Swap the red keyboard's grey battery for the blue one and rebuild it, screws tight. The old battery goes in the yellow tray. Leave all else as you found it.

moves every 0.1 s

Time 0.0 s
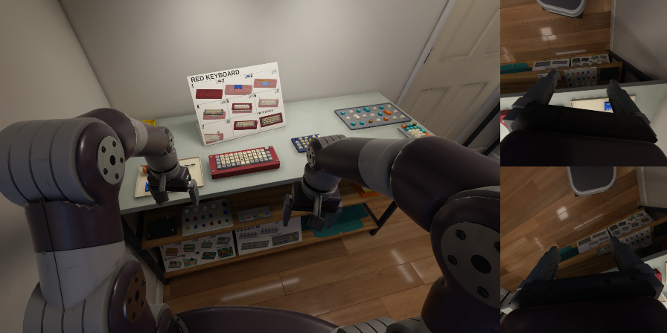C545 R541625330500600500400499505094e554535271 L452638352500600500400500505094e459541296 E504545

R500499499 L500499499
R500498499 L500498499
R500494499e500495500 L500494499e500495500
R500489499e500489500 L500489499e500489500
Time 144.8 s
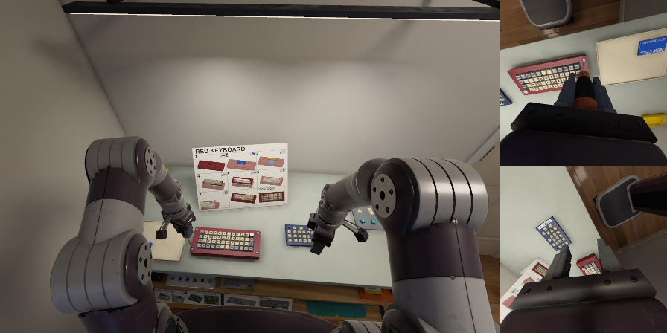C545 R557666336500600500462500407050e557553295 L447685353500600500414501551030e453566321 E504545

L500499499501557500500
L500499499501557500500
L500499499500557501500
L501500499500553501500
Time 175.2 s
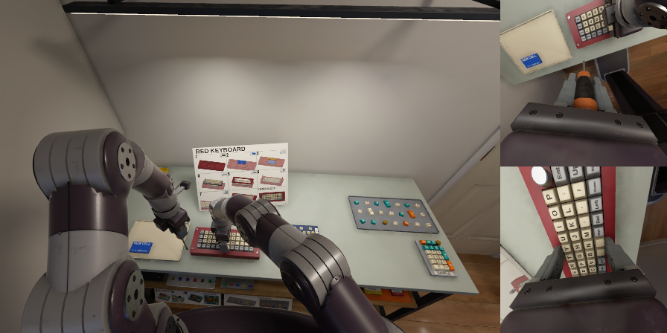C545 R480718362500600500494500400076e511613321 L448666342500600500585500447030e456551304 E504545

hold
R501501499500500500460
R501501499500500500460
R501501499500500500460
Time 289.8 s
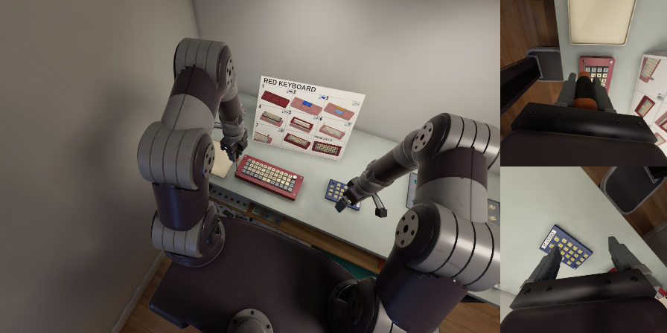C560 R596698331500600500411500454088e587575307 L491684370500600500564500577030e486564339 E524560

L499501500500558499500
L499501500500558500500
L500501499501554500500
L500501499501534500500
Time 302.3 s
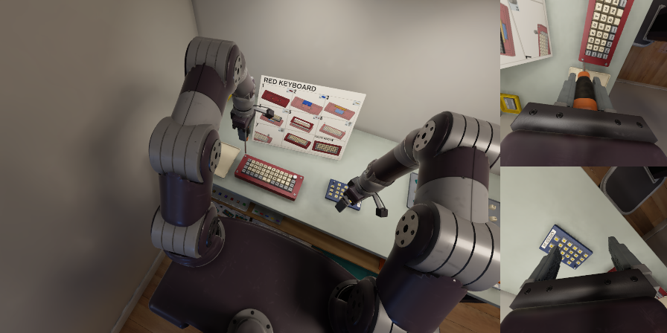C560 R596697330500600500411500454088e587574307 L499676389500600500465500406030e489567343 E524560

L501499499501494500500
hold
L500498499500499500500
hold
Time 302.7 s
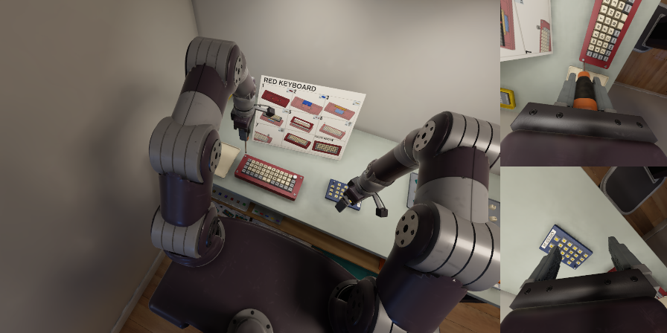C560 R596697330500600500411500454088e587574307 L499676389500600500471500404030e490566343 E524560

hold
hold
L499505500500504500500
L499510500500507500500
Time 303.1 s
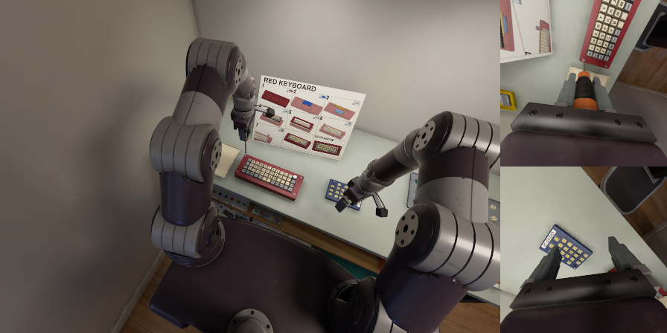C560 R596697330500600500411500454088e587574307 L499677389500600500467500406030e490567344 E524560

L499512500500508500500
L499512499500508500500
L499510499500505500500
L499508499500505500500
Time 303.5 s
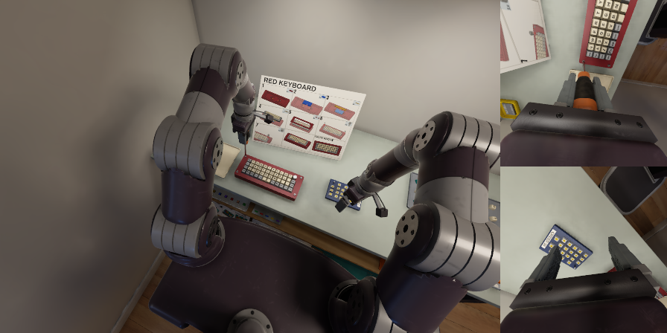C560 R596697330500600500411500454088e587574307 L499682390500600499458500409030e490571346 E524560

L500503499501524500500
L500503498501545500500
L500502499500554500500
L499502499500556500500
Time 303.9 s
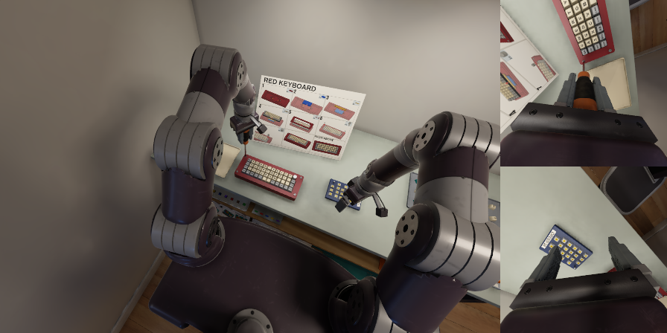C560 R596697331500600500411500454088e587574307 L499683390500600500411500454030e490572347 E524560

L499502499500557500500
L499502499500557500500
L500502499500556500500
L499502499501556500500
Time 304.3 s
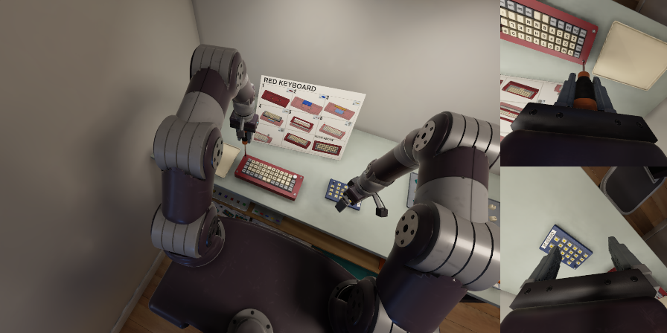C560 R596697331500600500411500454088e587574307 L499683390500600500407500537030e490572347 E524560

L499502499501557500500
L499502499500557500500
L500502499500556500500
L499502499501556500500
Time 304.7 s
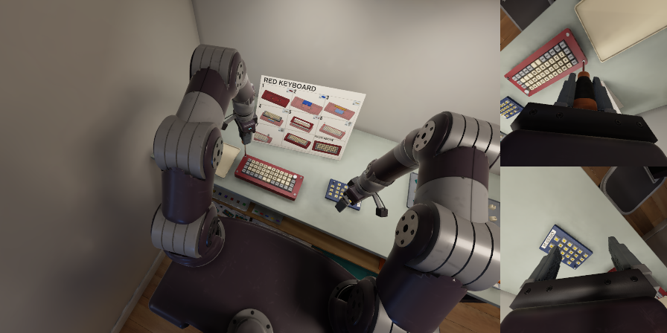C560 R596697331500600500411500454088e587574307 L499683390500600499468501595030e490572347 E524560

L499502499501557500500
L499502499501557500500
L500502499501557500500
L500502499501556500500
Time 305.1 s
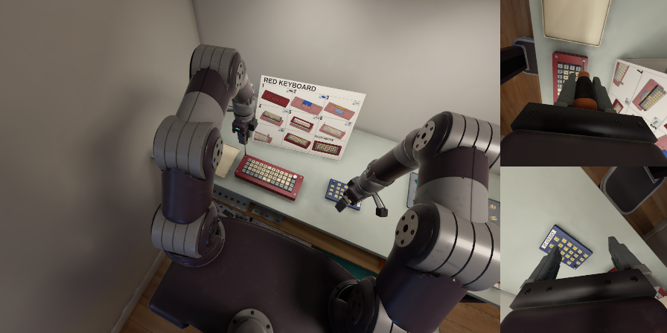C560 R596697331500600500411500454088e587574307 L499683390500600500551500586030e490572347 E524560

L499502499501556500500
L499502499501557500500
L500502500501557500500
L500502500500553500500
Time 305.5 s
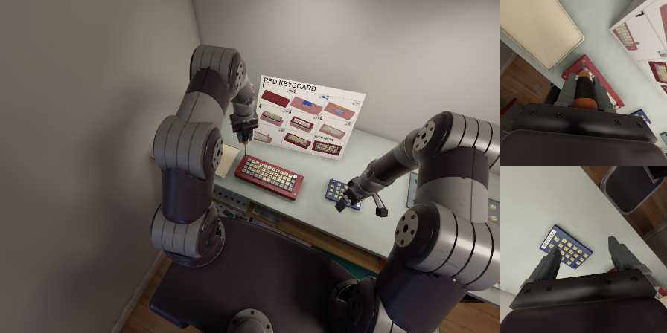C560 R596697331500600500411500454088e587574308 L499683390500600499598500518030e490572347 E524560

L500502499501532500500
L499502499501511500500
hold
hold
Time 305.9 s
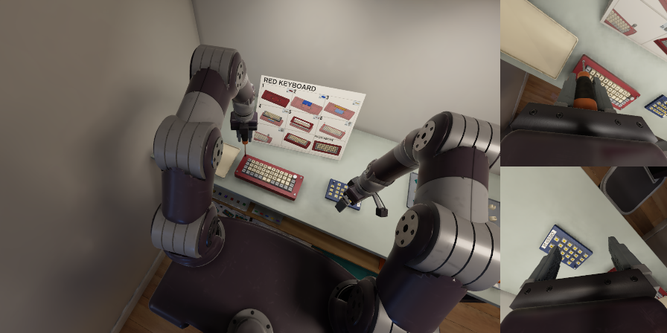C560 R596697331500600500411500454088e587574307 L499683390500600500600500499030e490572347 E524560

L500497499
L500494499501496500500
L499493499500476500500
L499496498500454500500
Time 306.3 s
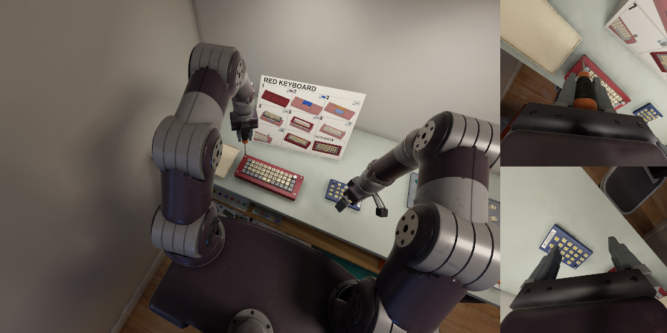C560 R596697330500600500411500454088e587574307 L498681390500600500597500525030e490571345 E524560

L500498498500445500500
L500499499500444500500
L500499499500443500500
L500499499500443501500
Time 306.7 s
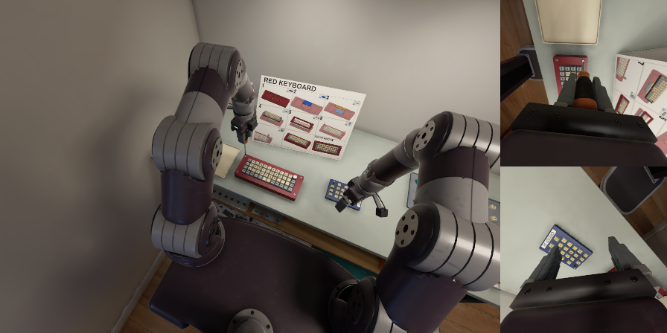C560 R596697330500600500411500454088e587574307 L499681389500600500544500590030e490570345 E524560

L500499499500443501500
L500499498500443500500
L500499498500443500500
L500498499500443500500
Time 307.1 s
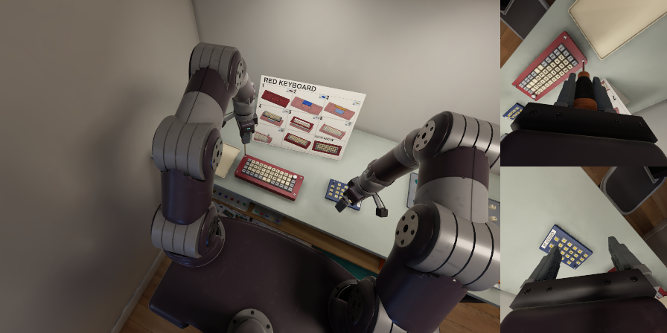C560 R596697330500600500411500454088e587574307 L499681389500600500459500591030e490571345 E524560

L500499499500444500500
L500499499500443500500
L500499499500443500500
L500498499500443500500
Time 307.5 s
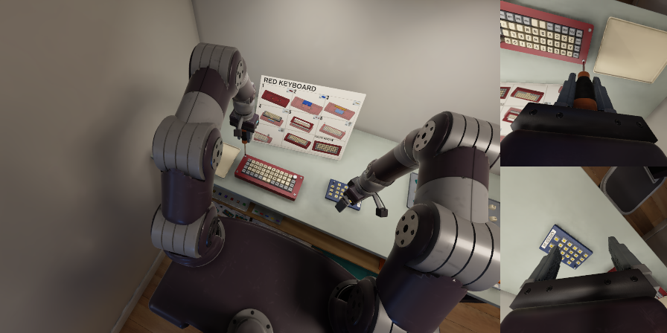C560 R596697330500600500411500454088e587574307 L499681389500600500404500528030e490571346 E524560

L500499499501443500500
L500499499501443500500
L500499498500443500500
L500499499500443500500
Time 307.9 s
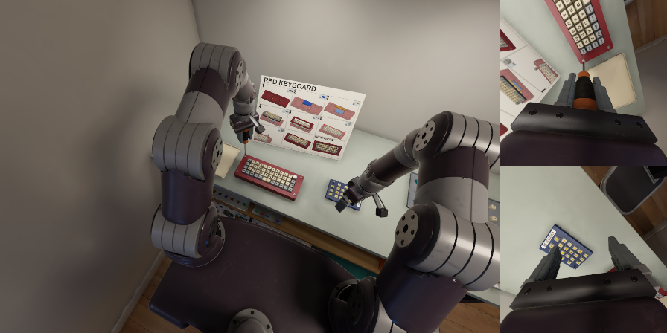C560 R596697330500600500411500454088e587574307 L499681389500600500417500444030e490571345 E524560

L500499499500443500500
L500498499500443500500
L500498499501443500500
L500500499501447500500
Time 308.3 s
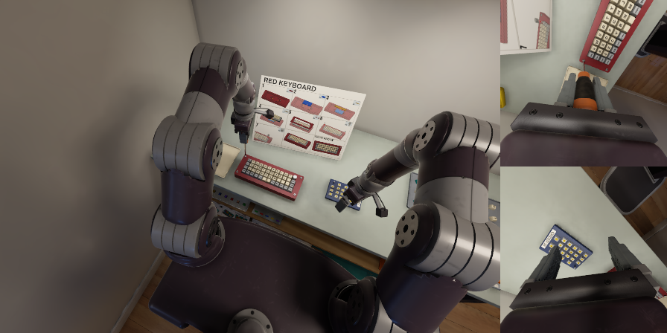C560 R596697330500600500411500454088e587574307 L499681390500600500489500401030e490571345 E524560

L500504499500468500500
L500507499500493500500
L500504499501522500500
L500502499501546500500
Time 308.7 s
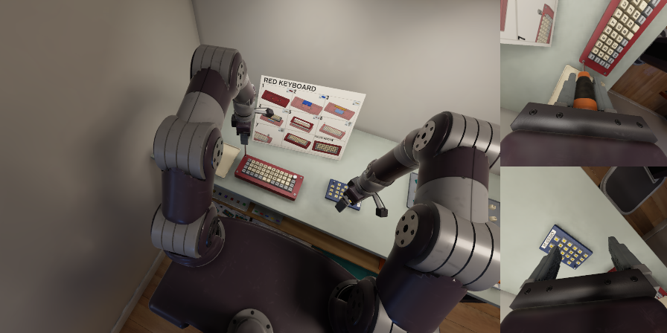C560 R596697330500600500411500454088e587574307 L499683390500600500483500402030e490572347 E524560

L500502499500556500500
L500502499500558500500
L499502499500558500500
L499502499500558500500
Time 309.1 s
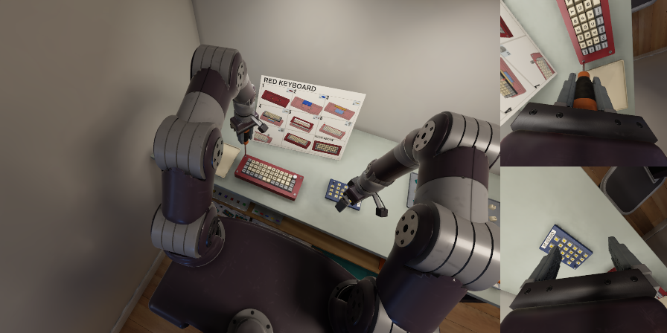C560 R596697331500600500411500454088e587574307 L499683390500600500414500449030e490572347 E524560

L499502499500558500500
L500502499500558500500
L499502499500558500500
L499502499501558500500
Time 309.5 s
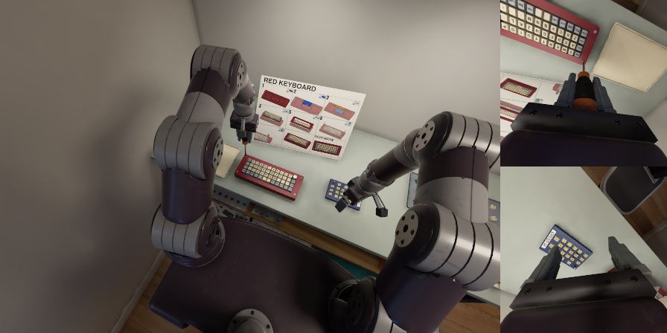C560 R596697331500600500411500454088e587574307 L499683390500600500406500533030e490572347 E524560

L499502498501558500500
L500502499500558500500
L500502499500558500500
L499502499501558500500
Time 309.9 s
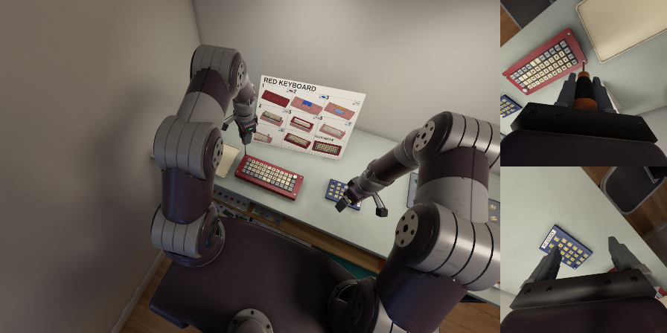C560 R596697330500600500411500454088e587574307 L499683390500600500465500594030e490572347 E524560

L499502499501558500500
L499502499500558500500
L500502499500558500500
L500502499501558500500
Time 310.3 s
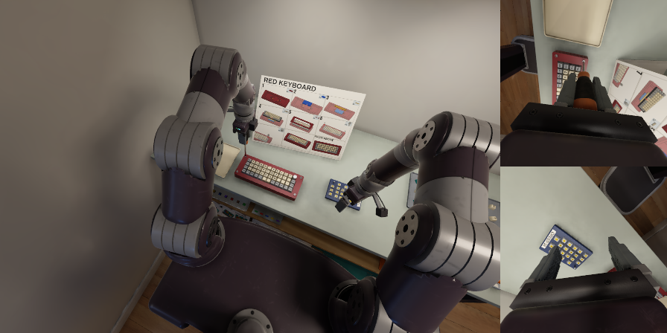C560 R596697330500600500411500454088e587574307 L499683390500600500549501587030e490572347 E524560

L499502499501558500500
L499502499501558500500
L500502499500558500500
L500502500500555500500
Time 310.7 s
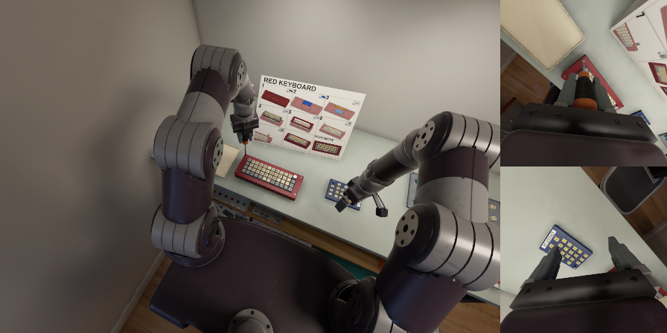C560 R596697331500600500411500454088e587574307 L499683390500600500598501519030e490572347 E524560

L499502499500534500500
L499502499501512499500
hold
hold
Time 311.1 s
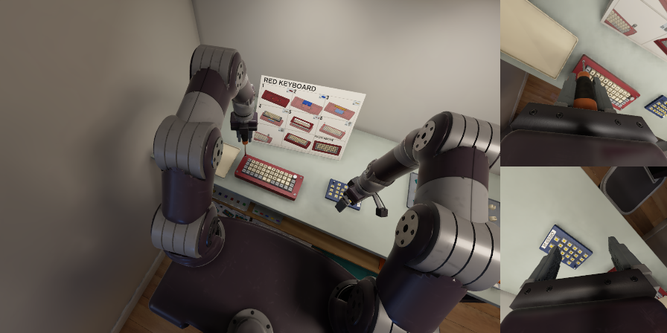C560 R596697331500600500411500454088e588574308 L499683390500600500600500500030e490572347 E524560

L500497499
L500494499500497500500
L500493499500477500500
L500496499500455500500
